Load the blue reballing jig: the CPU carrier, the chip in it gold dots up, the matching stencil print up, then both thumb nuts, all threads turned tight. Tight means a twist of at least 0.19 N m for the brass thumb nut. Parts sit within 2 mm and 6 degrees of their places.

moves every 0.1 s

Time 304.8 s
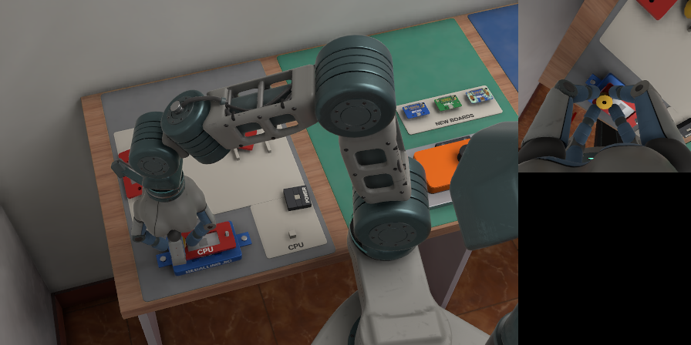C554 R461755401500600500597500525028t500476657i523500658m500523658r476500657e525658398

R500500500500452500500i502500500m500502500r499500500
R500500500500447500500
R500500500500446500500t500499501
R500500500500446500500
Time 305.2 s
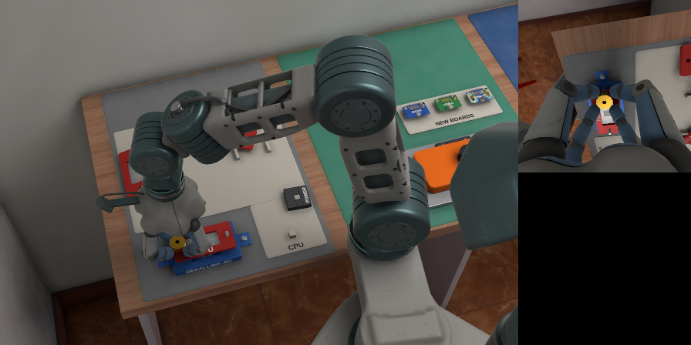C554 R461755401500600500552500586031t500475658i525500658m500525658r476500657e525658398

R500500500500446500500
R500500500500446500500
R500500500500446500500
R500499500500446500500e501502501
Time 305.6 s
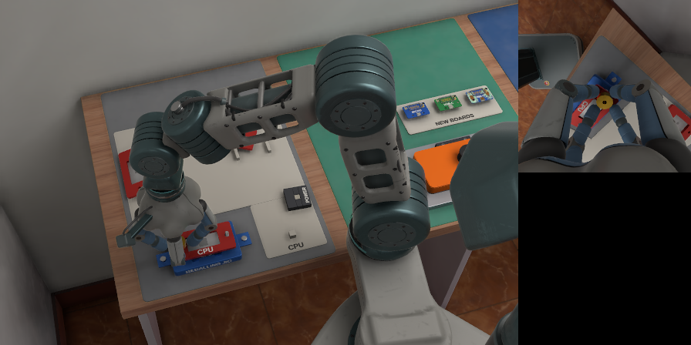C554 R461755401500600500485500599031t500475658i525500658m500525658r475500657e525658398

R500499500500447500500
R501500500500447500500
R500501500500446500500
R499500500500446500500
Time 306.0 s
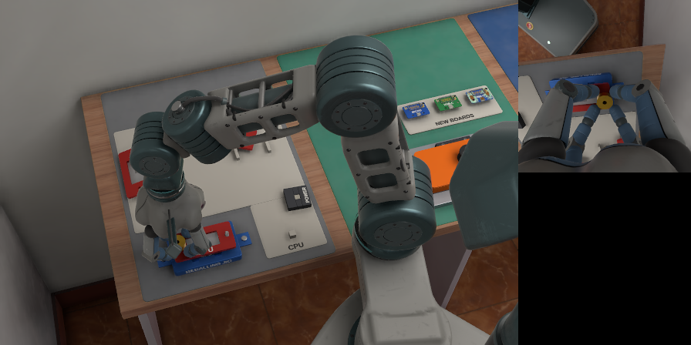C554 R461755401500600500413500550031t500475658i525500658m500525658r475500657e526658398

R500499500500446500500
R500500500501446500500
R500500500501446500500
R500500500500447499500
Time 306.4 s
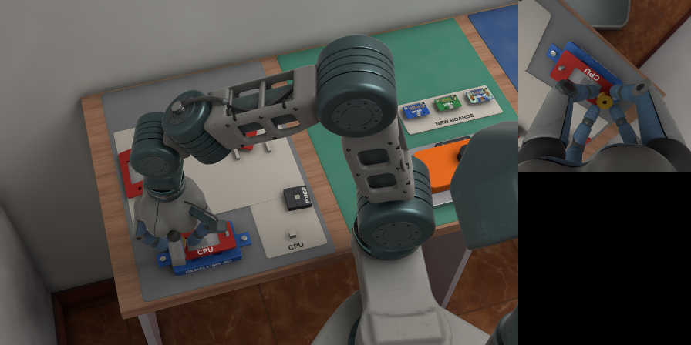C554 R461755401500600500404500473031t500475658i525500658m500525658r475500657e526658398

R500500500500447499500
R500500500500446500500
R500500500500446500500e502504501
R500500500500446500500
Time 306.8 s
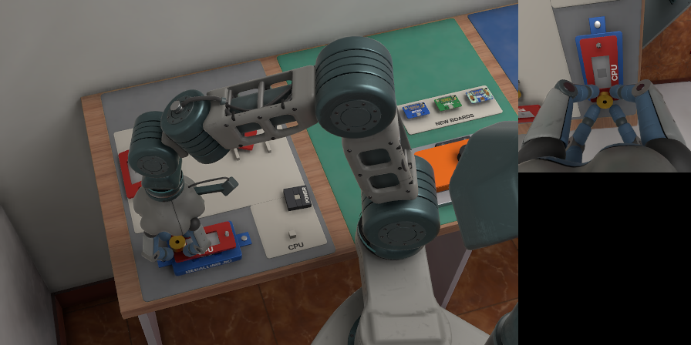C554 R460755401500600500451500413031t500475658i525500658m500525658r475500657e525658398

R501500500500446500500
R499500500500446500500
R500500500500447500500
R501500500500447500500
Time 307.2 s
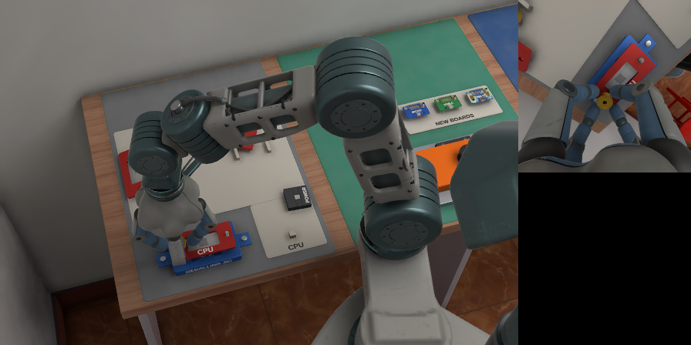C554 R461755401500600500528500404031t500475658i525500658m500525658r475500657e525659398

R500500500500446500500
R500500500500446500500
R500500500500446501500
R500500500500446501500
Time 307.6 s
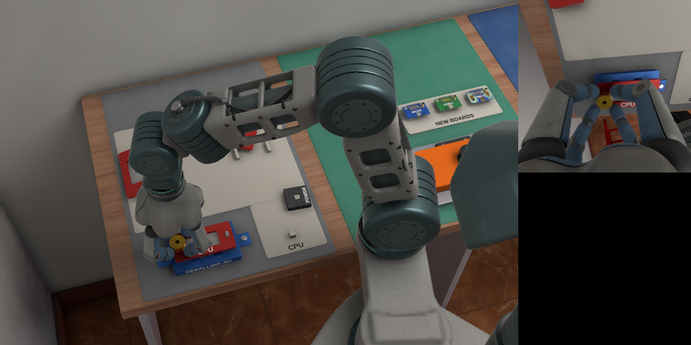C554 R461755401500600500588500453031t500475658i525500658m500525658r475500657e525658398

R500500500500458500500
R500500500500479500500
hold
hold
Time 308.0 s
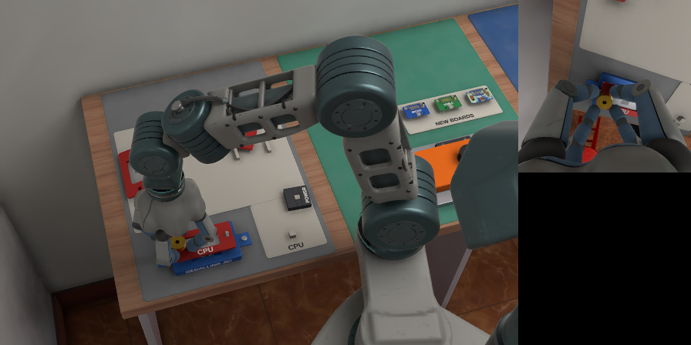C554 R461755401500600500598500480031t500475658i525500658m500525658r475500657e525658398

hold
Rt500506500i495500500m500494500r505500500
R500500500500502500500
R500500500500505500500t500506500i495500500m500494500r505500500
R500500500500510500500t500503499i498500499m500497499r502500499
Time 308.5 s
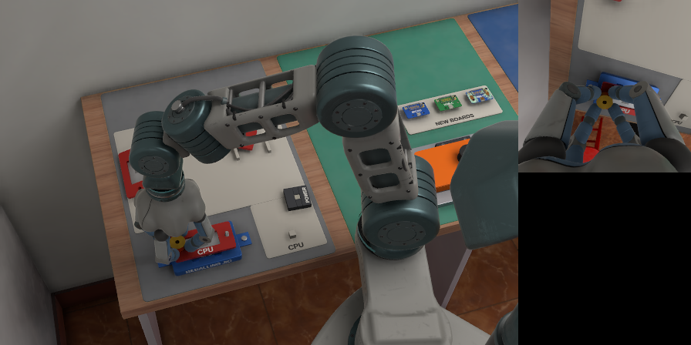C554 R460755401500600500597500475024t500479659i522500658m500522659r478500658e526658398

R500500500500526500500t500506497i493500497m500491496r507500497
R500500500500543500500t500509495i488500494m500486493r512500494
R500500500500552500500t500510495i485500493m500484492r515500493
R500500500500553500500i486500493r514500493e501504501
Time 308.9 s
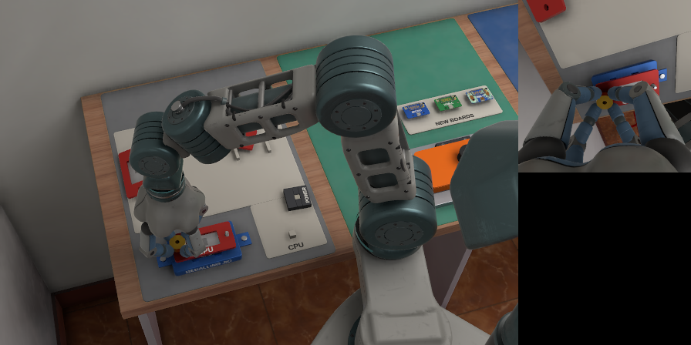C554 R460755401500600500571500429022t500480658i521500657m500521658r479500657e525658398

R500499500500553500500
R500499500500554500500
R500500500500554500500
R500499500500553500500
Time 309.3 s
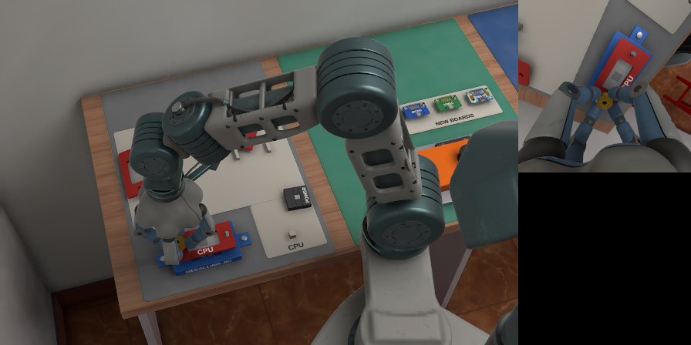C554 R461755401500600500490500400022t500480658i521500657m500521658r480500657e526659398

R500499500500553500500
R500499500500553500500
R500499500500553500500
R500499500500554500500
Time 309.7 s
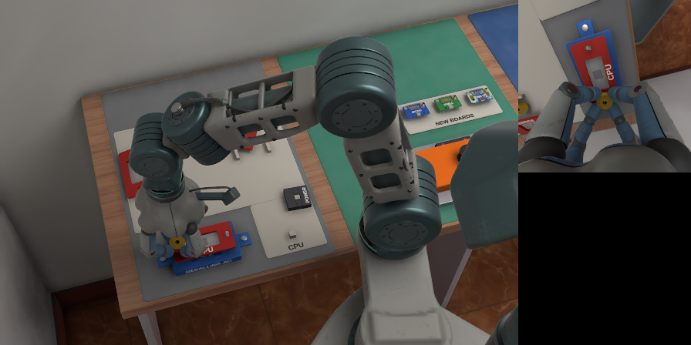C554 R461755401500600500430500429022t500480658i521500657m500521658r480500657e525658398

R500499500500554500500
R500499500500553500500
R500499500500553500500
R500499500500553500500
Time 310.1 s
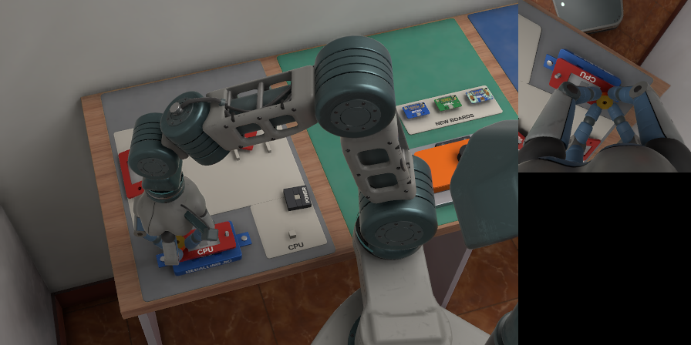C554 R461755401500600501400500510022t500480658i521500657m500521658r480500657e525658398

R500499500500553501500
R500499500500554501500
R500499500500554500500e503504501
R500499501499553500500
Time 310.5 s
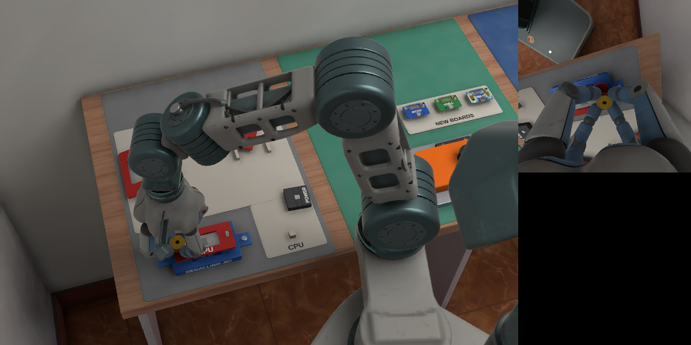C554 R461755401500600500437500578022t500480658i521500657m500521658r479500657e525658398

R500499501500553501500
R500500500500553500500
R500499500500554500500
R500499501500554500500
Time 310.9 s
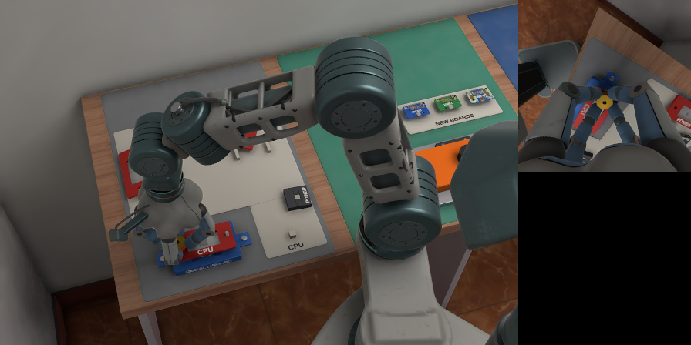C554 R460755401500600500500500600022t500480658i521500657m500521658r479500657e525659398

R500499500500553500500
R500499500500553501500
R500499500500553501500
R500499500500554500500
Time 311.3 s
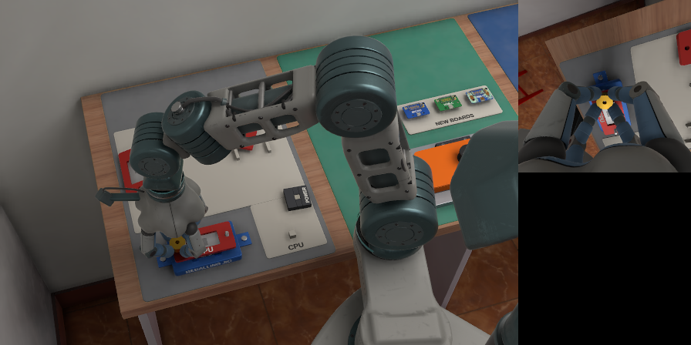C554 R460755401500600500571500571022t500480658i521500657m500521658r479500657e525658398

R500499500500554500500
R500499500500550500500
R500499500500531500500
R500499500500511500500
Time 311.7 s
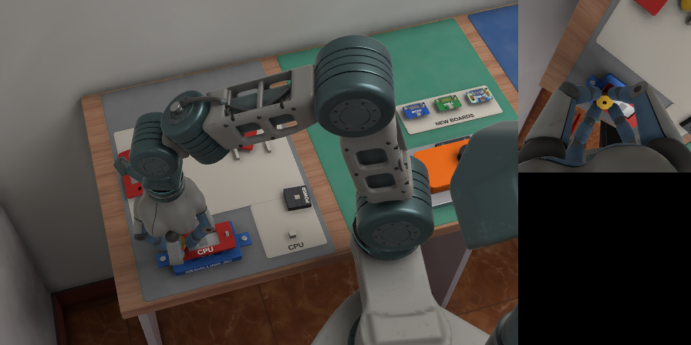C554 R460755401500600500599500511022t500480658i521500657m500521658r479500657e525658398

hold
R500499500500500500500
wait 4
R500498500
hold
hold
Rt500505498i494500497m500492496r507500497
Rt500499500i499500500m500499500r499500500
R500498500500499500500t500498500i502500500m500502500r498500500
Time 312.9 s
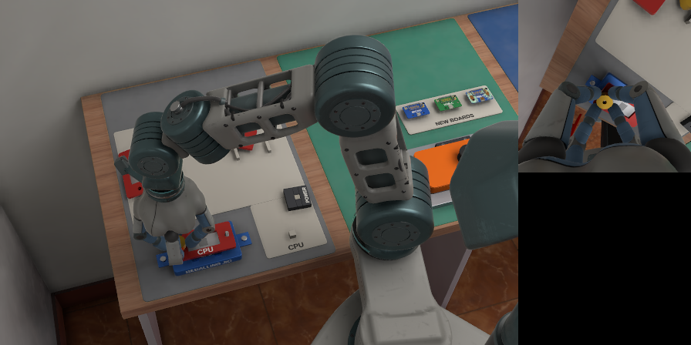C554 R460755401500600500599500511025t500478658i522500658m500522658r478500658e525658398

R500499500500495500500t500496500i504500500m500504500r496500500
R500499500500477500500
R500500500500458500500i501500500r499500500
R501500500500449500500
